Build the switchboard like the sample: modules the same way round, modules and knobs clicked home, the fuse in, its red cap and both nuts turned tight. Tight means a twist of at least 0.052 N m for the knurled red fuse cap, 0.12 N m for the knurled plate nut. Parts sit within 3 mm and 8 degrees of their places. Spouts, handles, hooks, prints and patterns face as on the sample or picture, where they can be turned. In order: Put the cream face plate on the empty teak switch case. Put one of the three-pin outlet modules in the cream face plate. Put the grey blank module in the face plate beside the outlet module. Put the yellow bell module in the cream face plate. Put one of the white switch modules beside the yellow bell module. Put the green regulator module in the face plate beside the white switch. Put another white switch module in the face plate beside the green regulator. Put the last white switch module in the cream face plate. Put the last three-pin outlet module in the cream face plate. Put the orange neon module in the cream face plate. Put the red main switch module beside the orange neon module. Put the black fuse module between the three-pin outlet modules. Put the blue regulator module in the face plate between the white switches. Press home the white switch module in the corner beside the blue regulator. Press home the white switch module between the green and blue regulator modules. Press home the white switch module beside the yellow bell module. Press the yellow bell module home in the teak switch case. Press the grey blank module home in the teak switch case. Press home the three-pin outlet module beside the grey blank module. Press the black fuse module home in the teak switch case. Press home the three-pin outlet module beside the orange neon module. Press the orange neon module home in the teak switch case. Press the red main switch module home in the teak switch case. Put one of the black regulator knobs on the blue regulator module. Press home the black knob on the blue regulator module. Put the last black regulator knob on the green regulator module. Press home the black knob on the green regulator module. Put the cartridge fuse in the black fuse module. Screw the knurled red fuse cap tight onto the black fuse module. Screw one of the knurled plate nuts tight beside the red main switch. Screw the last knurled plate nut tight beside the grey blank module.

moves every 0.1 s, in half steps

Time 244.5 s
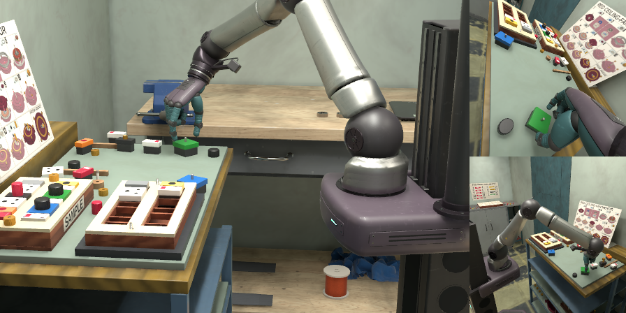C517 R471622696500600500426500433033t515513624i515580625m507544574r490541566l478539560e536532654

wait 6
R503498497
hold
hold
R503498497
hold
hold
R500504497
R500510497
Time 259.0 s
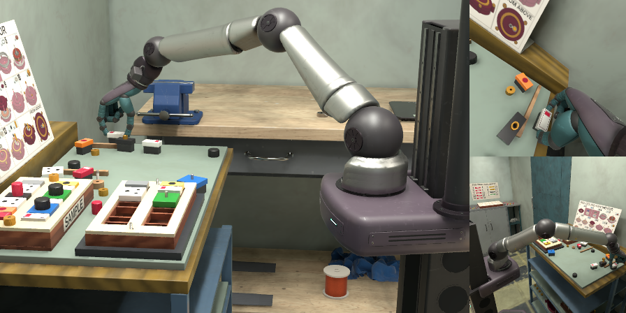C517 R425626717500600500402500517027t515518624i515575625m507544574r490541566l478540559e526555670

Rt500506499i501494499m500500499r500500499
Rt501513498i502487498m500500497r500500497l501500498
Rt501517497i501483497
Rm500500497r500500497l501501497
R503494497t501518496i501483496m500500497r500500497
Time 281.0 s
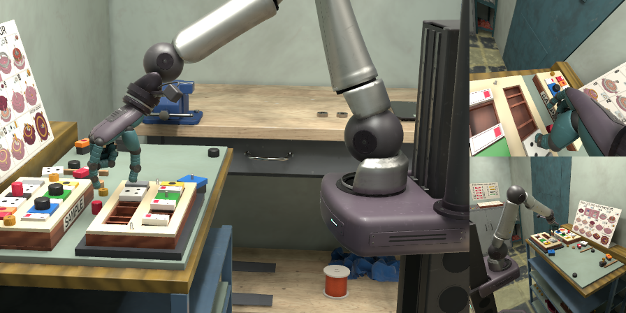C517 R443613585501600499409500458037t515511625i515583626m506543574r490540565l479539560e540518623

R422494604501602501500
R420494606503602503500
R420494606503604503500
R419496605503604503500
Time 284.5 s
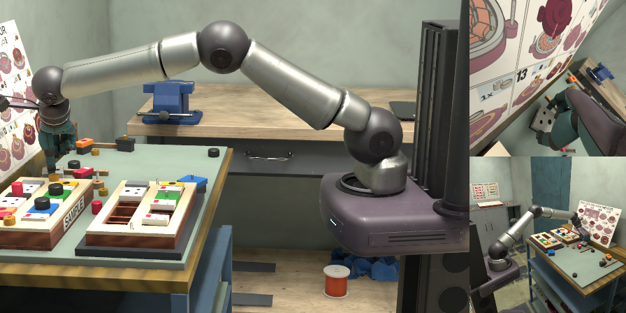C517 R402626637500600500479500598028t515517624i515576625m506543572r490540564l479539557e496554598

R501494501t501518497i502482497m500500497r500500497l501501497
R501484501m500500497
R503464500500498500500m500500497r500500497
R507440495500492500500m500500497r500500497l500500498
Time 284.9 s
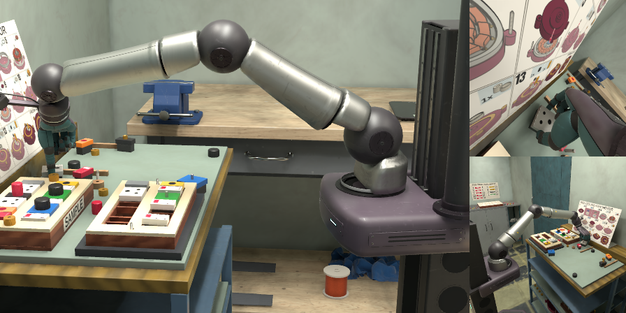C517 R402624637500600500479500598027t515517624i515576625m506543568r490540560l479540555e497553598

R515422484500478500500
R525416469500462500500m500500497r500501497l500500498
R539426451500440500500
R551446435500418500500
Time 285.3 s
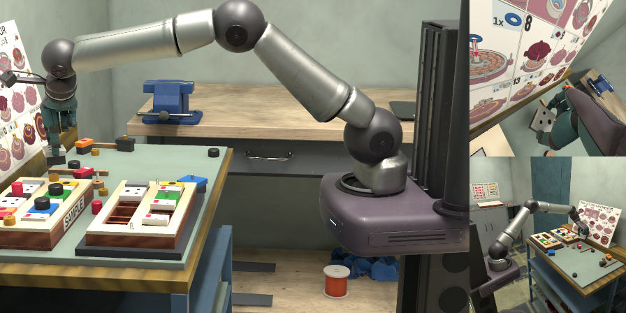C517 R405611633501600500461500592027t515517624i515576625m506544565r490541557l479540552e505541597

R560466422500402500500m500501498r499501499l500501499
R566484415499392501500
R568492410499388501500
R569496412499388501500r500502499l500501499
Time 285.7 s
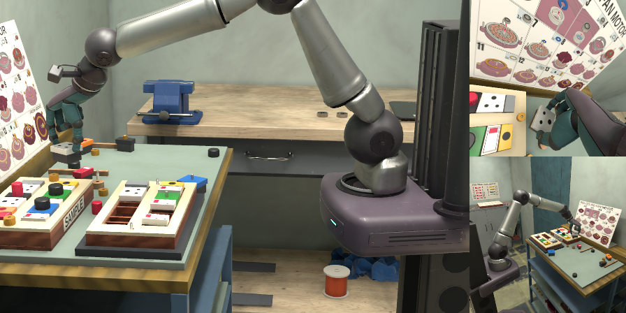C517 R416608619501600500415500553028t515517624i515576625m506545563r490542556l478541552e524525602

R568498410500386500500
R568498410500386500500
R566498412500386500500e539492606
R568498413497386500500
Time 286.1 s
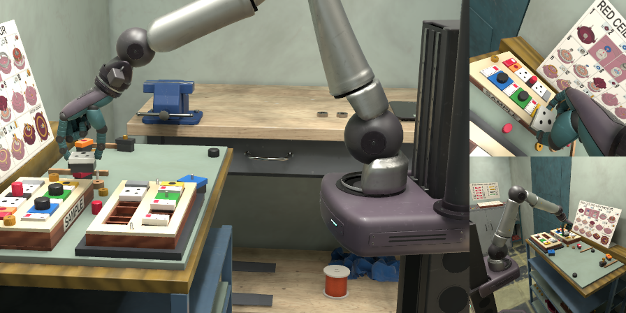C517 R427608603501600501401501489028t515517624i515576625m506545563r490543556l478542551e534520617

R568496413497386500500
R566494412497386500500
R566498412497386500500
R566504412496388499500
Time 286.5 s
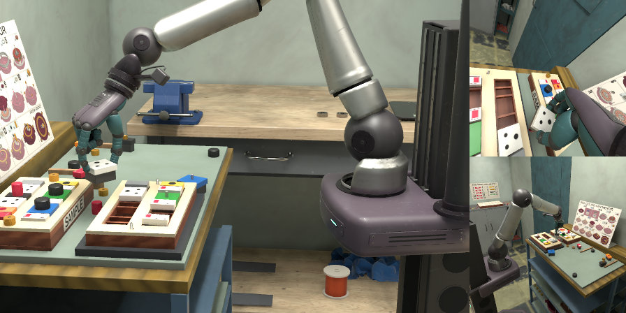C517 R438608588499600502429501430028t515517624i515576625m506545563r490543556l478542551e534523632

R562516419496396499500
R555528431496408499500
R543534447497426497500
R529530462497448497500
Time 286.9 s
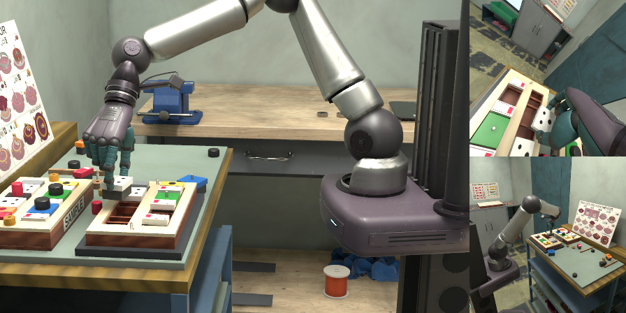C517 R448612575499600501477500403028t515517624i515576625m506545563r490543556l478542551e525531640

R519522476499470499500
R511510488499486499500
hold
hold
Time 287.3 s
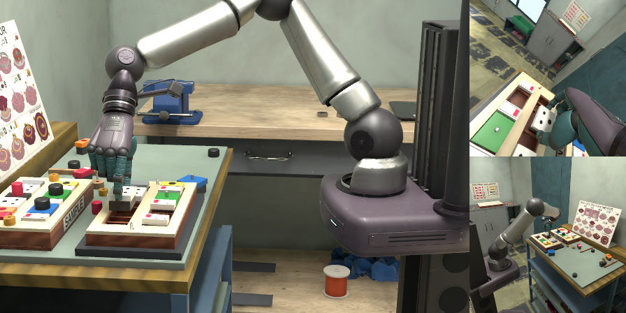C517 R450615572500600500491500400028t515517624i515576625m506545563r490543556l478542551e522534641

hold
R501500501
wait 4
R504500501
R504502501t502518497
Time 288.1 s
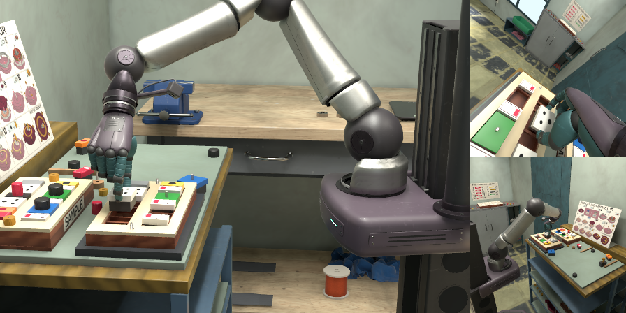C517 R450615572500600500491500400028t515517624i515576625m506545563r490543556l478542551e521534641

R504502501
R504504501
R503506500
R503510500
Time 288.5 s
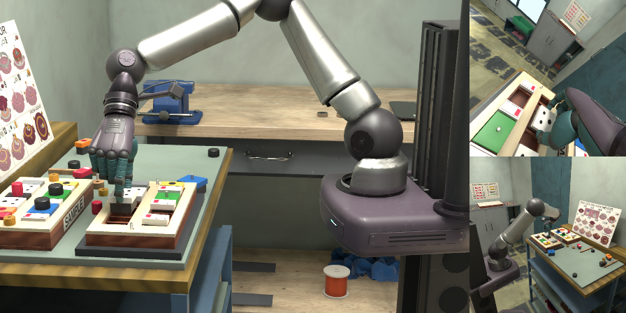C517 R450616572500600500491500400028t516517624i515576625m506545563r490543556l478542551e522534641

R503510500
R503510500
R503508500
R503508500
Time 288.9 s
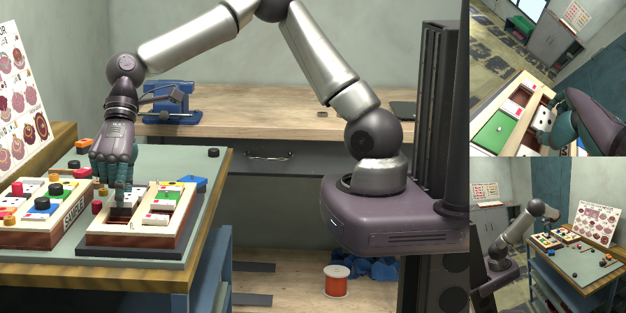C517 R450618572500600500491500400028t516517624i515576625m506545563r490543556l478542551e521535642

hold
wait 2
R501498501
hold
hold
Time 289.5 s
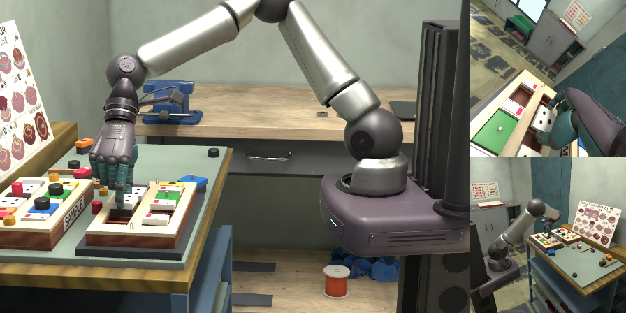C517 R450618572500600500491500400028t516517624i515576625m506545563r490543556l478542551e521535642

R501504501
R501508501t501514498i501487498
R503510500t500505500i500495500
R503506500t500499500i500501500
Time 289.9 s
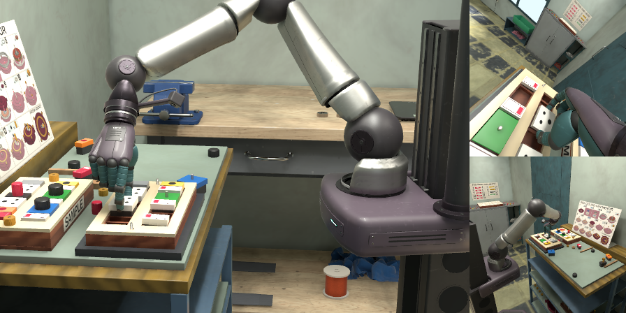C517 R450620572500600500491500400029t515517624i515576626m506545563r490543556l478542551e520536642

Rt500497500i500503500
R501500501t500495500i500505500
Rt500495500i500506500m500499505r500498504l500498504
R501498501t500497500i500503500m500498507r500499504l500499503
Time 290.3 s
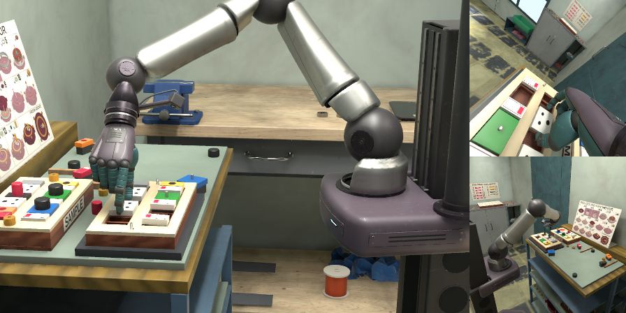C517 R450620572500600500491500400036t515512625i515581626m506544564r490543556l478541551e520536642

R501488501500502500500m500498507r500498507l501498506
R500478506500506500500t500502500m500500507r500499507l501499506
R495464520500518500500t500507500i500495500m500501504
R487456542499534499500t500502500i500497500m500501503
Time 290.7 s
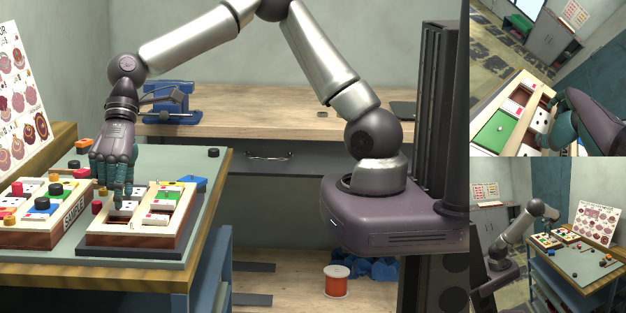C517 R450617573500600500487500401034t515513625i515581626m506543573r490541565l479539559e522534642

R478464572498556496500t500506499i500494499
R468478598497578494500t500498500i500501500
R462492617495592493500
R460498625495600493500
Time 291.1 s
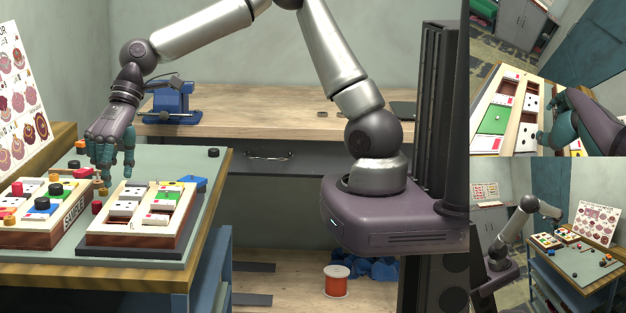C517 R445613587503600498449499414032t515515624i515579626m506543574r490541566l479539559e532528641

R458498630495602493500
R458498630496604496500
R458498630494604497500
R458498630493604499500
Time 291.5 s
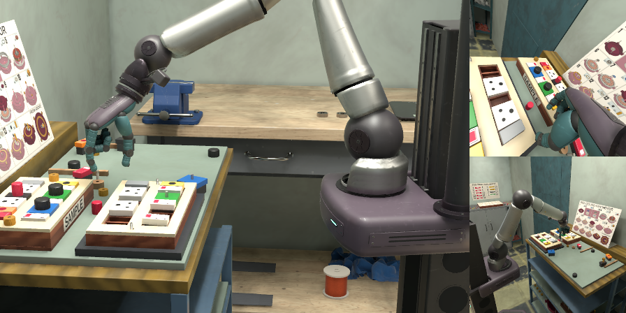C517 R438613609504600492409500459033t515514625i515580626m506543574r490541566l479539559e538522635

R460498631493604499500
R460498631493604499500
R460496628493604502500
R460496628494604503500
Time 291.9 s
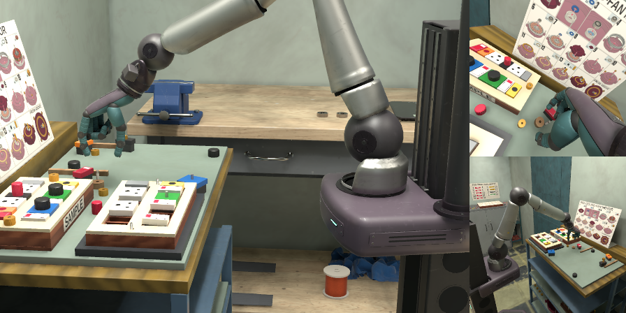C517 R430613631498599486402501519033t515514625i515580626m506543574r490541566l479539559e536520625

R460498628496604504500
R460498628496604504500
R460498628497606506500
R460496625497606506500
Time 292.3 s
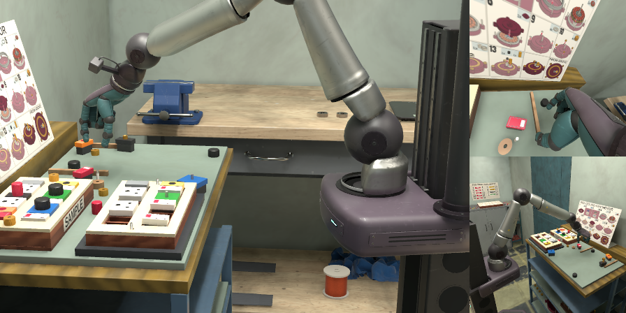C517 R423613654487598486431501572033t515514625i515580626m506543574r490541566l479539559e525524613

R458496624499606507500
R458498624500604508500
R458500624502604507500
R459502620502602507500
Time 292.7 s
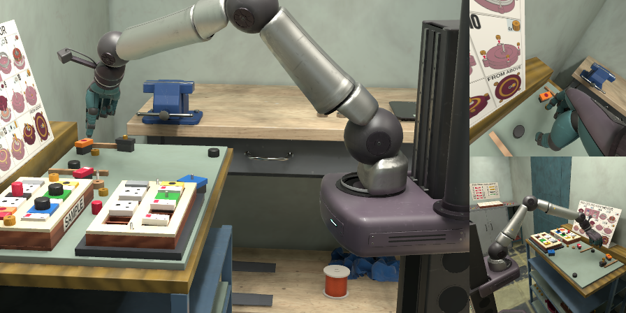C517 R415613676477597496486501599033t515514625i515580626m506543574r490541566l479539559e507538607

R463508607502592507500
R469516594503580506500
R477528571503562506500
R484540550502544504500
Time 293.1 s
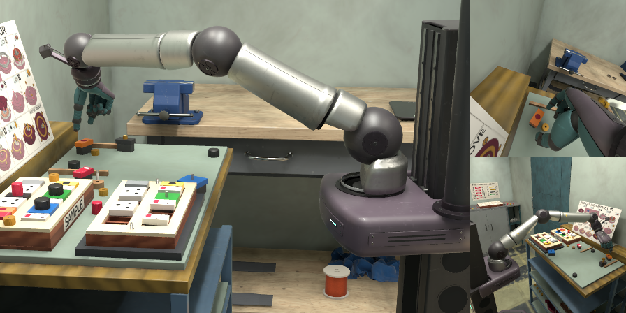C517 R409615693476597509535500594033t515514625i515580626m506543574r490541566l479539559e492561618

R491542527502528504500
R498534514
R500522503
R503510500500500500500
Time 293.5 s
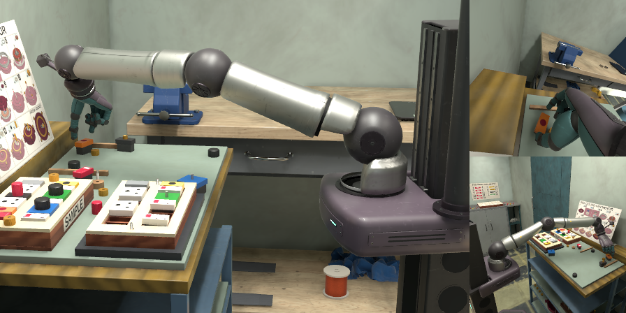C517 R408621697475596513546500589033t515514625i515580626m506543574r490541566l479539559e489571624

hold
hold
hold
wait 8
R503502497
